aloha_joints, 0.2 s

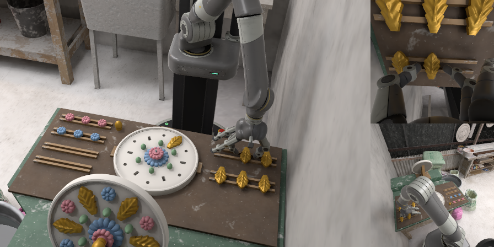R joints -36 31 -3 118 -6 36 114, 449 259 818, 0 0 -100, -5 -100 0, 53, tips 0 -39 176, 30 122 159, 0 37 178, -30 125 156. Torso joints 713. Camera 1484 138 1959, -70 -8 -70, -16 99 4
[-0.625, 0.535, -0.048, 2.066, -0.105, 0.630, 1.997, 0.35, 0.000, -0.039, 0.176, 0.030, 0.122, 0.159, 0.000, 0.037, 0.178, -0.030, 0.125, 0.156, 0.713]

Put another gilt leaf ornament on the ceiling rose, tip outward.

[-0.611, 0.545, -0.032, 2.067, -0.115, 0.613, 2.013, 0.35, 0.000, -0.040, 0.176, 0.030, 0.125, 0.157, 0.000, 0.038, 0.178, -0.030, 0.126, 0.156, 0.714]
